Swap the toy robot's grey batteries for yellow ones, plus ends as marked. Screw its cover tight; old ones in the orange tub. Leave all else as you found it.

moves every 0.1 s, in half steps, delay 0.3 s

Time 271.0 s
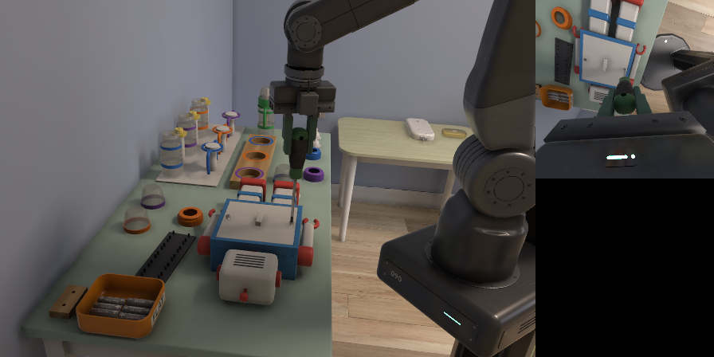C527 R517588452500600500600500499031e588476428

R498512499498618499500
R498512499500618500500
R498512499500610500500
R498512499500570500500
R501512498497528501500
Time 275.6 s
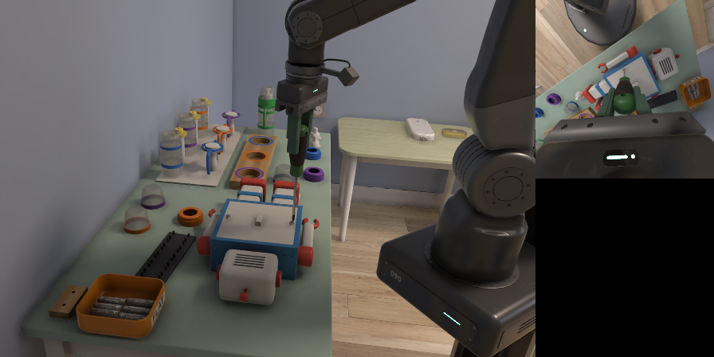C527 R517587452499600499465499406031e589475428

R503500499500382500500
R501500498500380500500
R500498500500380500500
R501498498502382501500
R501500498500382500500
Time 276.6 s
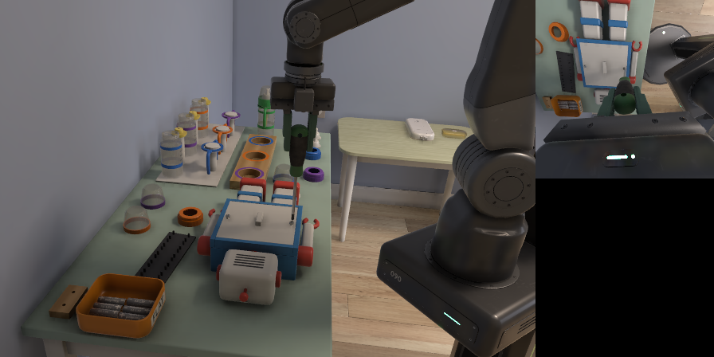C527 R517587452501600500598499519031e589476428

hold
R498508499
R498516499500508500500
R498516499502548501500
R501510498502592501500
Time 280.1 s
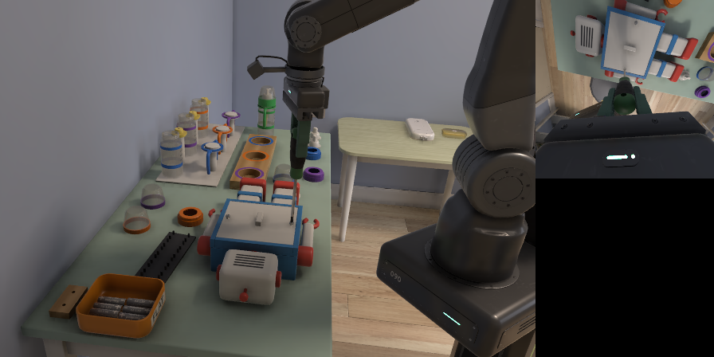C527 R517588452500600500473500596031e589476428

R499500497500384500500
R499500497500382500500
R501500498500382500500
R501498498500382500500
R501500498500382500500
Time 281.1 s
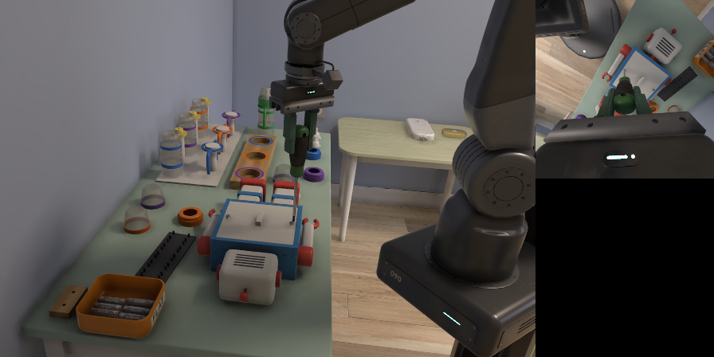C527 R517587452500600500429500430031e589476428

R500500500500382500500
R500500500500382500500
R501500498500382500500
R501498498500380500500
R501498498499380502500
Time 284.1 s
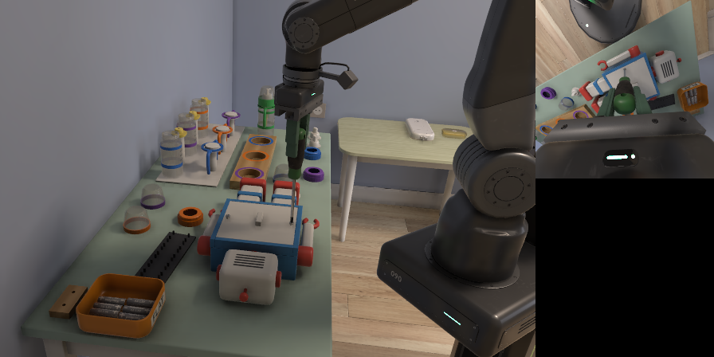C527 R516589453500600501436501423031e587476428

R504512500500620500500
R504512500500620500500
R503512499500620500500
R504512497500620500500
R504512497500620500500
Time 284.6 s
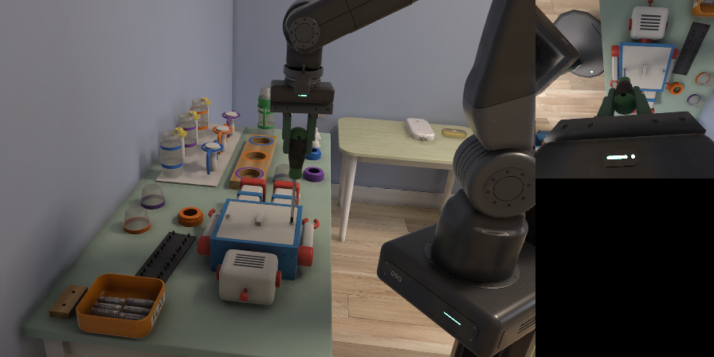C527 R517589453500600500402500521031e587476428

R504512497500620500500
R502512496500612500500
R502512496500572500500
R501512498500528500500
hold
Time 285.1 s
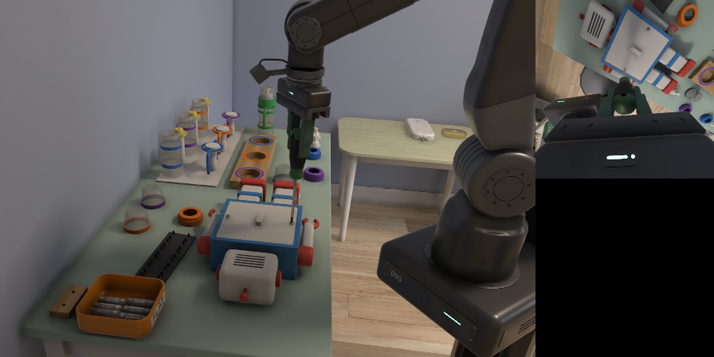C527 R517589452500600500471500596031e588476428

hold
R503500499500496500500
R503490499500484500500
R501488498500450500500
R501492498500414500500
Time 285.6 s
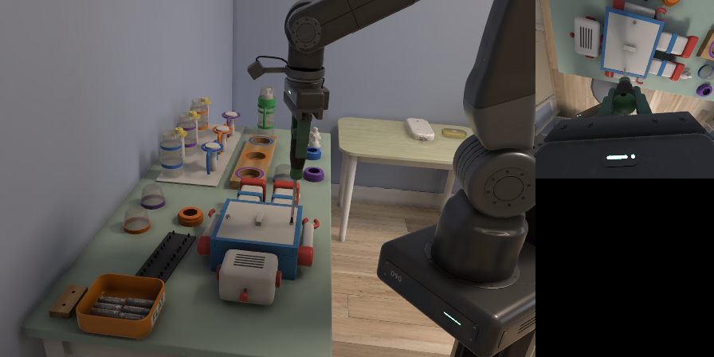C527 R517589452500600500482500598031e588476428

R499498497500394500500
R498498499500386500500
R500498500500382500500
R501500498500382500500
R501500498500382500500
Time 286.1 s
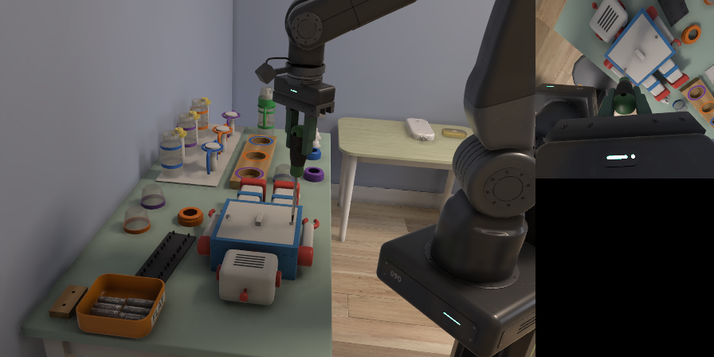C527 R517587452500600500419500559031e589476428

R501500498500382500500
R501498498500382500500
R501498498500382500500
R499500497500382500500
R499500497500382500500
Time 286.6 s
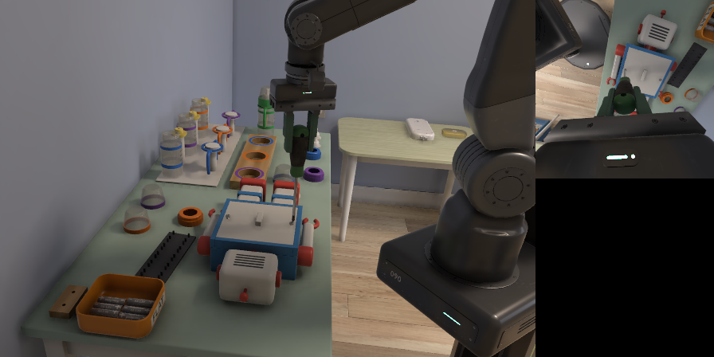C527 R517587452500600500410500456031e589476428

R501500498500382500500
R501498498500382500500
R501498498500382500500
R501498498500382500500
R501500498500382500500
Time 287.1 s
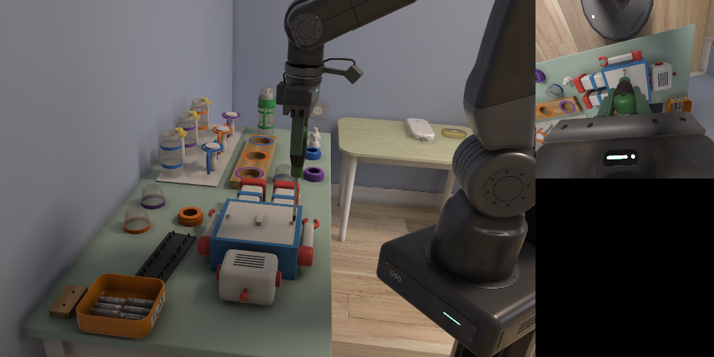C527 R517587452500600500497500400031e589476428

R500500500500382500500
R500500500500382500500
R501498498500382500500
R501498498499382502500
R501500498499390502500
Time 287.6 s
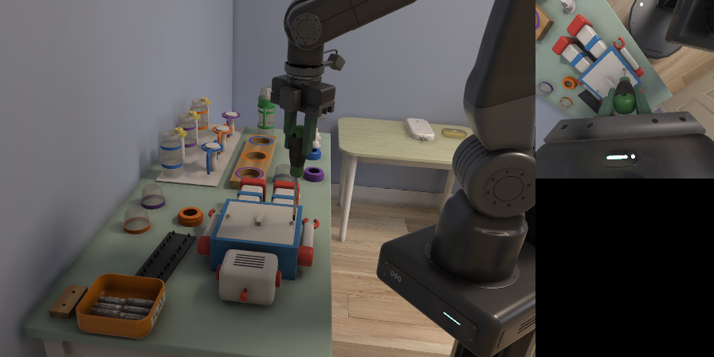C527 R517587452500600500587500451031e589476428

R502500501500430500500
R500500500502472501500
hold
R501498498500500500500
hold
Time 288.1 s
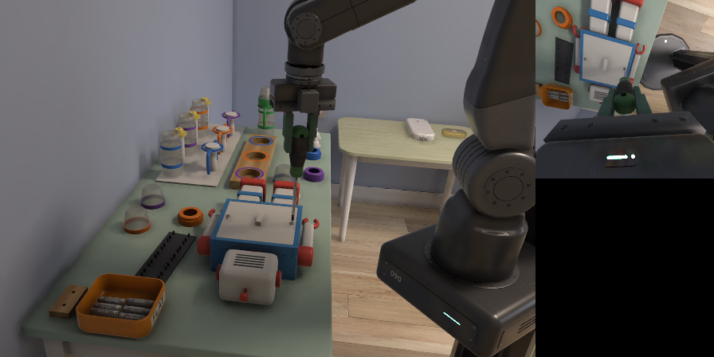C527 R517588452500600500597500524031e589476428

hold
R501506498
R501514498500508500500
R501516498500548500500
R500512500500592500500
R500512500498614499500
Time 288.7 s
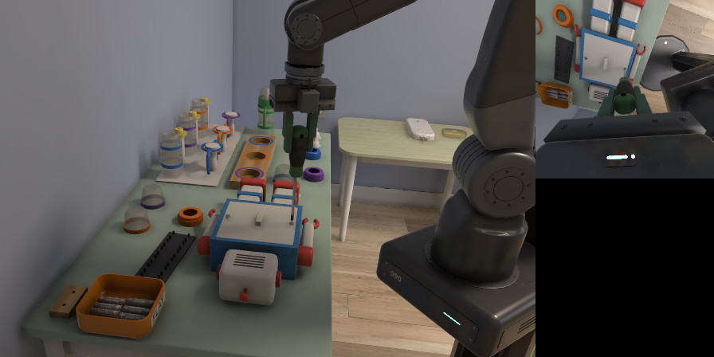C527 R517588452500600500597500523031e588476428

R498512499498618499500
R498512499501620498500
R500512500500620500500
R500512500498620499500
R502512501498620499500
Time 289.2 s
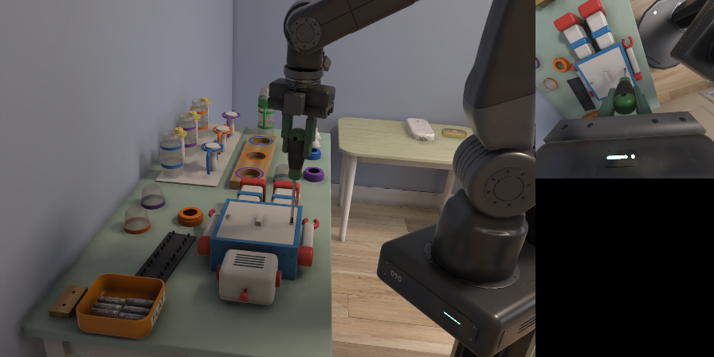C527 R516589452500600500580500441031e587476428

R502512501498620499500
R502512501500620500500
R502512501500620500500
R502512501500618500500
R502512501499620502500
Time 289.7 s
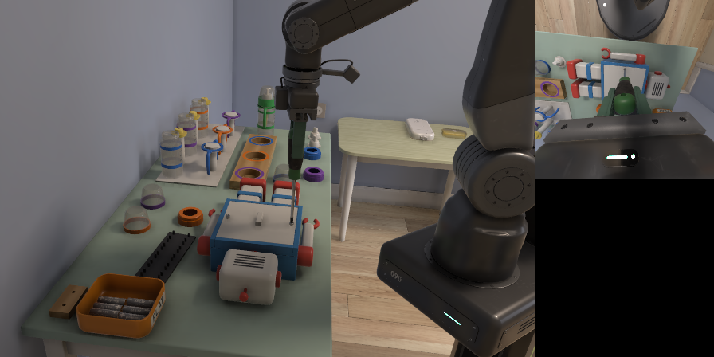C527 R516589452500600500485500401031e587476428

R503512499499620502500
R503512499500620500500
R503512499500620500500
R504512500499620502500
R504512500499620502500
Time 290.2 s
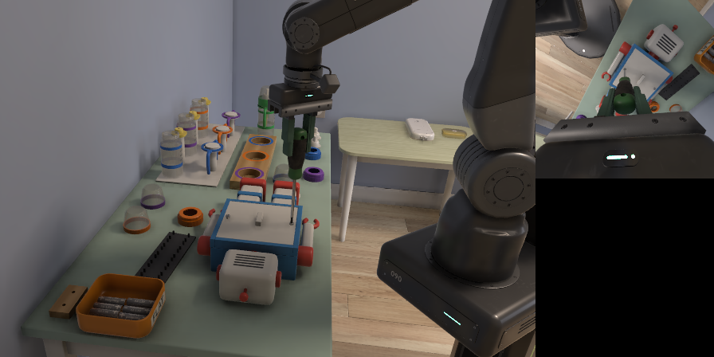C527 R517589453500600500405500467031e587476428

R503512499500620500500
R502512496500620500500
R502512496500620500500
R504512497500612500500
R501512498500572500500
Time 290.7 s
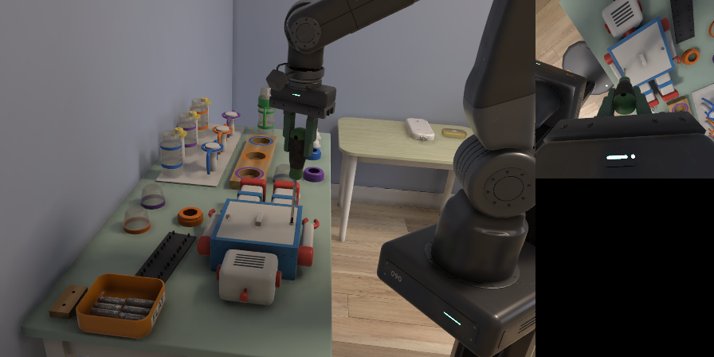C527 R517589453500600500427500569031e587476428

hold
hold
hold
R503500499500496500500
R503490499500484500500
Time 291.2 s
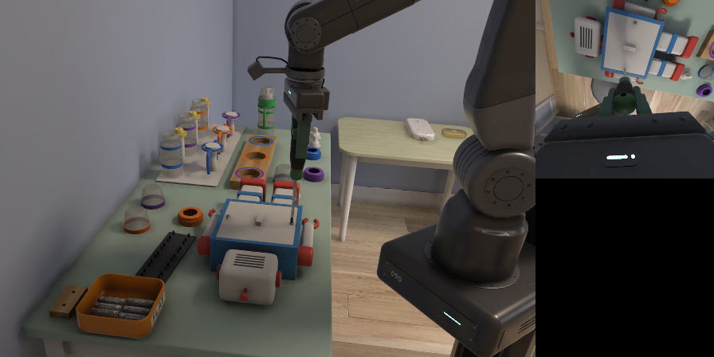C527 R517589452500600500483500598031e588476428

R501488498500450500500
R500492500502414501500
R500496500500394500500
R501498498500386500500
R499500497500384500500
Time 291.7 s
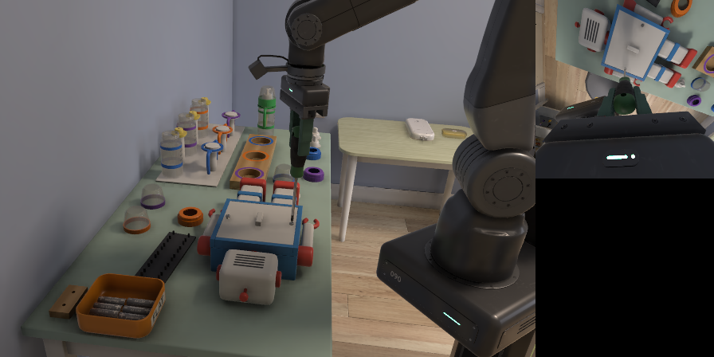C527 R517588452500600500450500586031e589476428

R499500497500382500500
R499500497500382500500
R501498498500382500500
R501498498500382500500
R501500498500382500500
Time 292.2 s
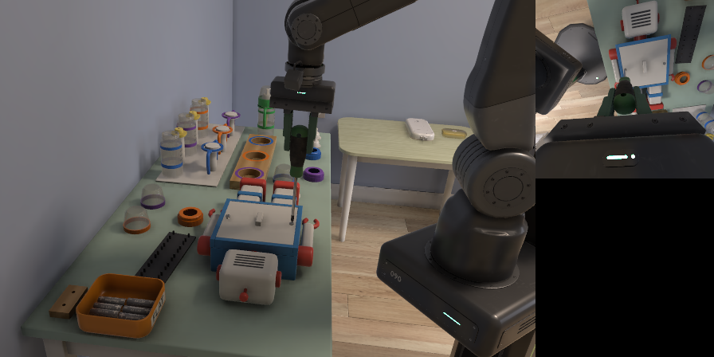C527 R517588452500600500400500498031e589476428

R499500497500382500500
R499500497500382500500
R501498498500382500500
R501498498500382500500
R501498498500382500500
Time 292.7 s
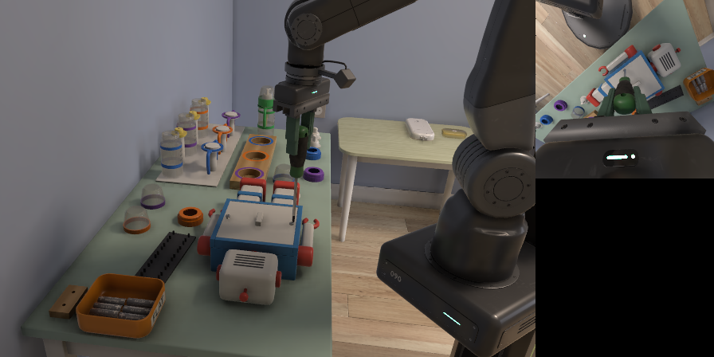C527 R517588452500600500455500411031e589476428

R500500500500382500500
R500500500500380500500
R501500498500380500500
R501498498500382500500
R501498498499382502500
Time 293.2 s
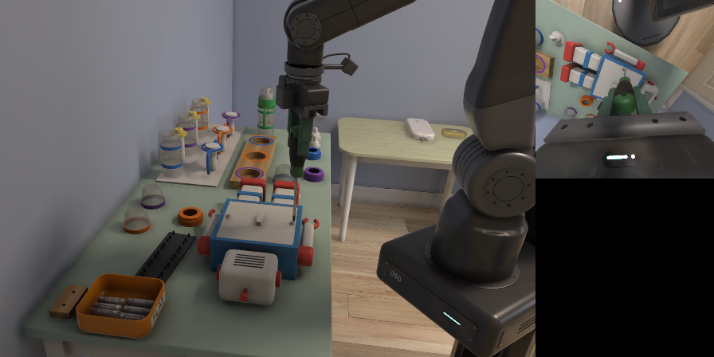C527 R517588452500600500559500419031e588476428

R500500500499382502500
R502500501502390501500
R501500498502430501500
R501498498500474500500
hold
